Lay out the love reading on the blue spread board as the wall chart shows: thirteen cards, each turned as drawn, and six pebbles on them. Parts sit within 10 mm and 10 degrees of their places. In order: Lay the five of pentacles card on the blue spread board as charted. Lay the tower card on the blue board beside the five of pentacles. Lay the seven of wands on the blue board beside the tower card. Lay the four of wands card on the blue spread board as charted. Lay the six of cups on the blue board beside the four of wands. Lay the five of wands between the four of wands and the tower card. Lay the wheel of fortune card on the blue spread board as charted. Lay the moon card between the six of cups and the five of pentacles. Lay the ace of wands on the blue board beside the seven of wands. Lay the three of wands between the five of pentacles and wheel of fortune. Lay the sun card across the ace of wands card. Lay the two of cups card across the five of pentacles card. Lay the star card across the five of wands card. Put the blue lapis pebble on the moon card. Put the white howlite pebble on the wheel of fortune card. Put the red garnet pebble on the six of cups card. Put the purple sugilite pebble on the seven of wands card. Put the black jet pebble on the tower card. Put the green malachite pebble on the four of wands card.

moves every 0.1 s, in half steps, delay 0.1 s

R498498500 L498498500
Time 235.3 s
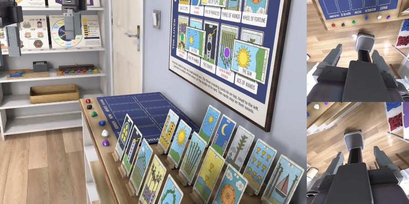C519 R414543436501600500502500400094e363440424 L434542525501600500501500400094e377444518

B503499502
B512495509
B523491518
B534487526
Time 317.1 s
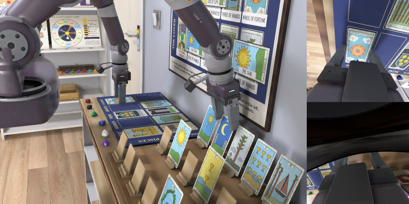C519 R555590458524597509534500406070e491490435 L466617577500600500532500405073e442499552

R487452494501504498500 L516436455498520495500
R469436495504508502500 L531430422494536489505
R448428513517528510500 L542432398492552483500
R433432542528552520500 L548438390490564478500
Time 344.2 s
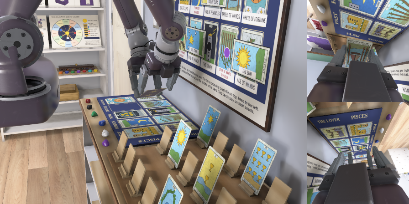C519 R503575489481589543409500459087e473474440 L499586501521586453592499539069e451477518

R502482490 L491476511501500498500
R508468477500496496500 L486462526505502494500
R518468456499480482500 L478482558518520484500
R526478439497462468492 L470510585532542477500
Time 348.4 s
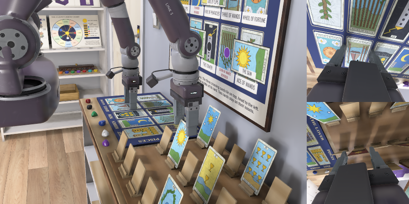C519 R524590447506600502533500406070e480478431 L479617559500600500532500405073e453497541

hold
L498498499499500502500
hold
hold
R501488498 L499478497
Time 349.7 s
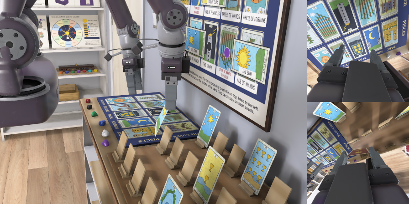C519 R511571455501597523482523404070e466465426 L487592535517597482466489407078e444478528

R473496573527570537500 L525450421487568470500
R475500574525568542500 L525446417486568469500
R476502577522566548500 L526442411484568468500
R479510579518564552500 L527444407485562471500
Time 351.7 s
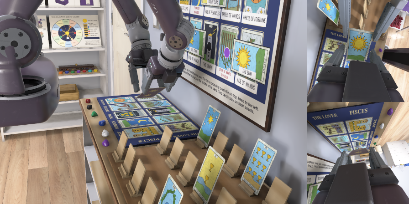C519 R504576488476581553409499459070e477477437 L500581497521584450408499460078e446478515

L499506493
hold
hold
hold
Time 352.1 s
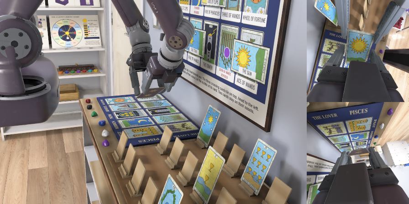C519 R504575488476581553409499459070e477477437 L500582497521584451408500460078e447478515

L500500500498500499489
hold
L497498501
hold
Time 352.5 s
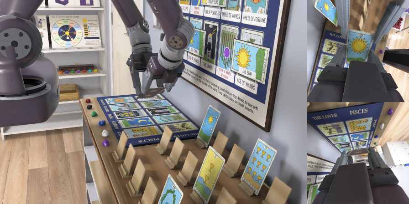C519 R504576488476581553409499459070e477477437 L501583497522584450408500460069e447479515

L498498499502500501500
hold
hold
hold
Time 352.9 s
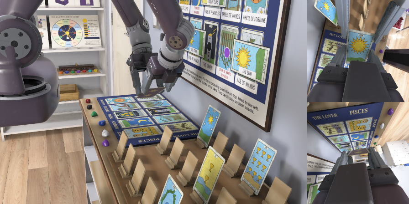C519 R504576488476581553409499459070e477477437 L501582497521584450408499460069e447479515

R498498499500500500517
R498498499502500501500
hold
R499494497 L497494503
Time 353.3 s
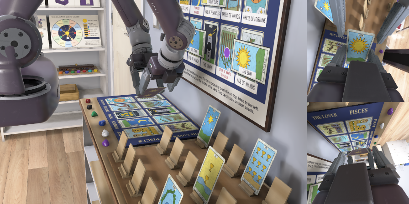C519 R504575488475581554409499459087e478477437 L501582497521584450408499460069e447479515

R505476485500500496500 L493476516501498498500
R514460465500498491500 L490462537503498497500
R527468431500486476500 L490482575511498494500
R541486400497472459492 L496510610520498494500
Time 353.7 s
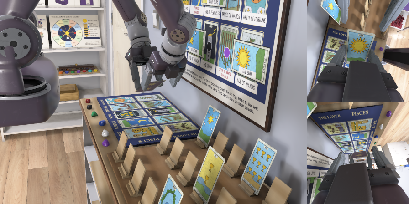C519 R507570480481583553411508456087e475472431 L499578506524585454409503459069e443475518

R547502387492458450500 L500530625526498496500
R547508387487450448500 L503538627529500500500
R545510391479444451500 L501542628531502505500
R542510394474440455500 L499540627532502508500
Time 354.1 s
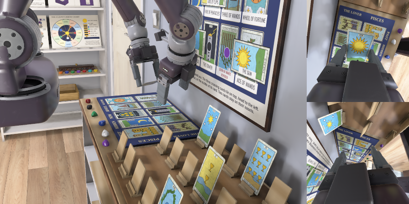C519 R517570459495590544434531431079e473470424 L499584530525592469409511460069e443478526

R540508393470436460500 L497540631532502512500
R538508392469436466500 L496540628530502516500
R541508387466432473500 L496540630527504519500
R542510385465434480500 L497540626522504519500
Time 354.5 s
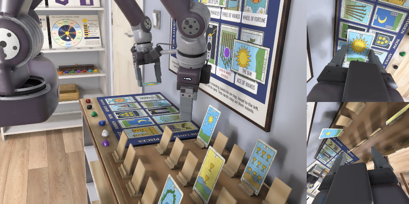C519 R526572436505597525483526405079e473469418 L499593558515598488407509464069e448486536

R543514381466438487500 L497542626518502519500
R542520385470446493500 L497546617515502516500
R532532416477462496500 L497548589511502509500
R520538447486478498500 L496546557508502506500
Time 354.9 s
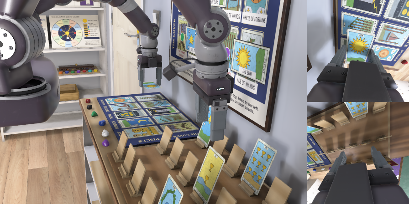C519 R535576412507600506526504404079e478473411 L498603583502600498406501467069e453502547

R507526475 L496528527
hold
L498500499
R498498499
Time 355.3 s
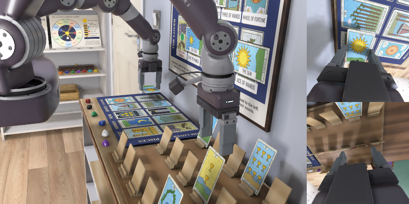C519 R537581407507600503532500405079e482477409 L498608589500600500405500468069e454511551

hold
hold
hold
hold
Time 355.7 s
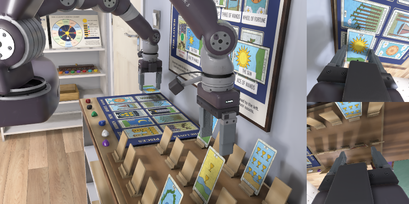C519 R537581407507600502532500405079e482477409 L498608589500600500405500468069e454511551

R501514498500498500500 L499512497
R503530499499496502500 L501528498
R503538499 L501538498
R501536498 L500536500500500500500
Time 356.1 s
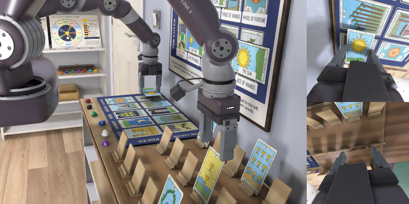C519 R538585407506600502534500406079e484479409 L498612588500600500405500468069e454514551

R498524499 L498524499
hold
hold
R498498499 L498498499
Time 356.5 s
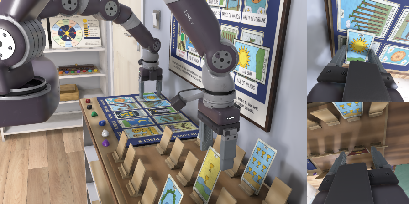C519 R538590407506600502534500406079e486482409 L499616588500600500405500468069e455518552

hold
R498500499500500500490 L498498499500500500504
R498498499
hold
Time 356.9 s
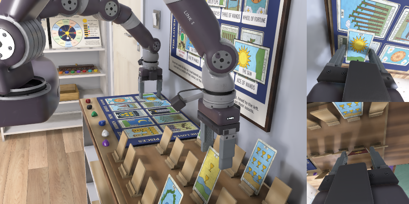C519 R538590407506600502534500406070e486483409 L499617588500600500405500468073e455518552

hold
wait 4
R500488500 L499480497
R500474500500502500500 L498460490
R488454497 L498442462498500495500
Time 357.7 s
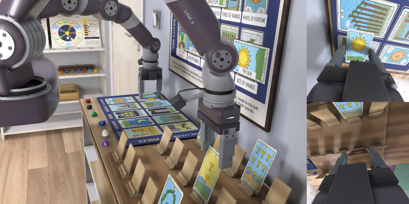C519 R538589407506600502534500406070e486482409 L499615588500600500405500468073e455517552

R471440496503504499500 L496436428493498490505
R449428516510520498500 L496436403491498487500
R433430546518538499500 L497444391487498485500
R436454587524552505500 L498450389483496484500
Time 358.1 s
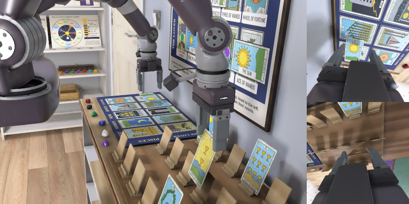C519 R532577408507600505527502404070e477473410 L499603575507600497406505467078e452500545

R446478618531562510500 L499452387479496484500
R453492632536568518500 L500452385476496485500
R455496631538568528500 L500452385474498486500
R454498629536570536500 L499448383471498487500
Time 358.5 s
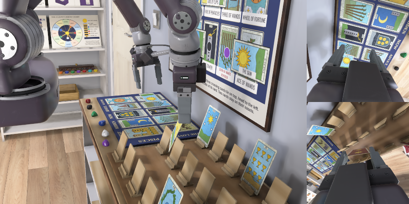C519 R520571431507597522483523404070e468466416 L499592551519597485408512463078e447485534

R455498627532568541500 L499448383469498490500
R455504631528564550500 L497448382469500495500
R459508633523558555500e518516524 L496450384470500497500e490470465
R465514629515550553500 L496458388472502503500
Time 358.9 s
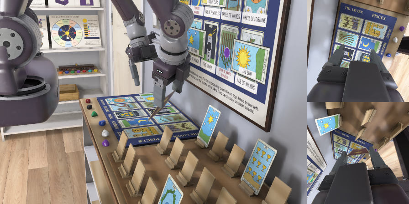C519 R511571459495590542432527433070e470468423 L499581526526590466409511459078e442477525

R469520625510540551500 L496466393476502504500
R476518595506524536500 L500486419484502506500
R484512563504512520500 L502502448490502507500
R489506533502506510500 L499506473
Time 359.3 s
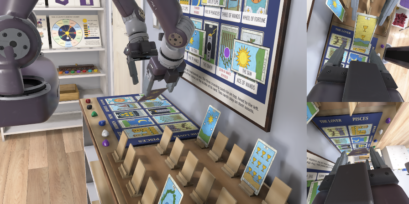C519 R505575484478583552410503457070e476475435 L499575504524585453409502458078e442473517

R494500513
L497498497498502499500
L498498499
hold
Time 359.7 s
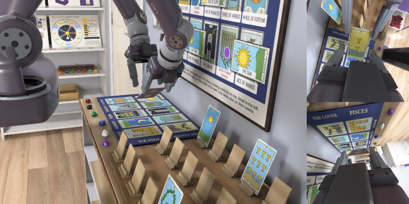C519 R504576488476582553409499460070e477477437 L499576501522584451409500459078e443474517

hold
hold
hold
L502510492
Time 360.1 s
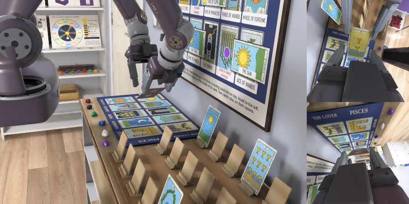C519 R504576489476581553409499460070e477477437 L499576501522584450408500460078e443474517

L505522485497502501500
L507530481
L506528483
L503516488
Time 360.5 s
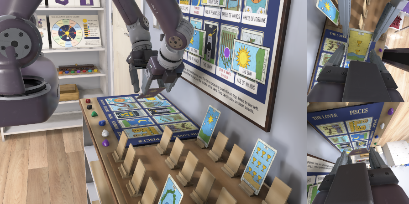C519 R504576489476581553409499460070e477477437 L500581498520584449408499461078e446478516

L499506493
hold
hold
L500498500500500500490
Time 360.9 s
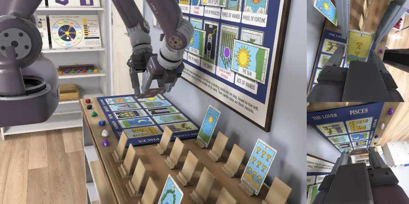C519 R504576488476581553409499460070e477477437 L501583497521584449408499461078e448479516

hold
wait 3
L497498501
hold
L498498499503500499500
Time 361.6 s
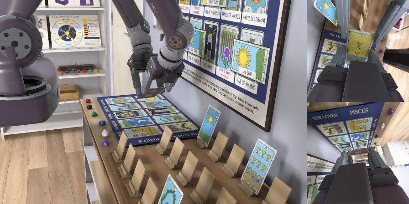C519 R504576489476581553408499460070e477477437 L501583497521584449408499461069e448479516

L498498499
hold
hold
R498498499500500500517
hold
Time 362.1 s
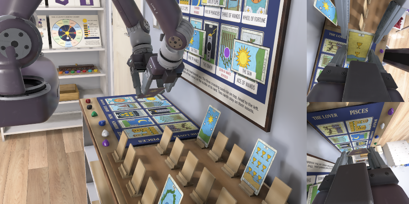C519 R504576489476581553408500460070e477477437 L501583497521584450408499461069e448479516

R498498499502500501500
R500494496 L497496501
R507476484500498496500 L495486506498498499500
R520460472500494487500 L492476518
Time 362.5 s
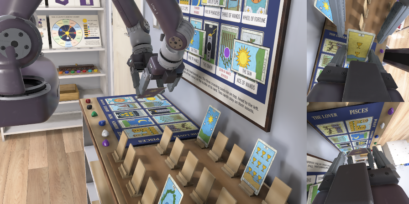C519 R504575488476581554409500459087e476476436 L501583497521584450408499461069e447478516

R545472470498476466500 L481482537508498497500
R566492475493456448492 L472496556517500497500
R572504482487446441500 L467522568523502502500
R566508486485442442500 L464544574531502505500
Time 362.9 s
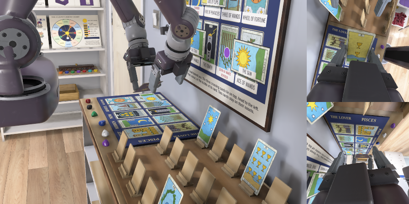C519 R513570482486586549419519444082e475474434 L497580505523586455409503460069e443475518

R560510488480438447500 L461554575537502510500
R557510486475436449500 L460556572539504516500
R557510486471436454500 L459556571538506517500
R559510487469434457500 L459556571536506518500
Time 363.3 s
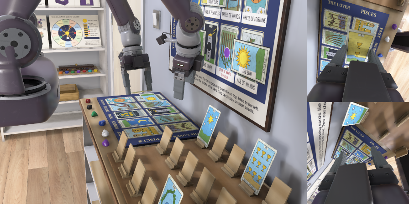C519 R527573479504594534464533413079e476475436 L489591521516596476407506463069e444477521

R563516487465434462500 L463558567529504518500
R565520488463436465500 L467558558523504517500
R557530491470450475500 L478548538515502511500
R543536493479466484500 L487536518509500504500
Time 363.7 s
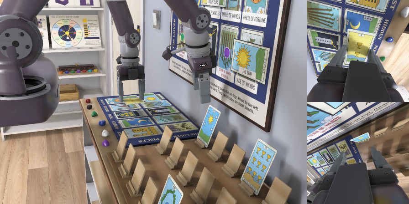C519 R540576477519597515517512402079e480480441 L482603535502600496406501467069e450484525

R521524497489484491500 L493518506505500502500
R505508498
hold
hold
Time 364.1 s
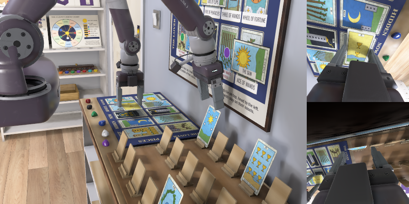C519 R547581476524597509533500405079e483485444 L480609538500600500406499467069e453487526

hold
hold
R499512502 L503514497501502498500
R500528504500498500500 L504528495
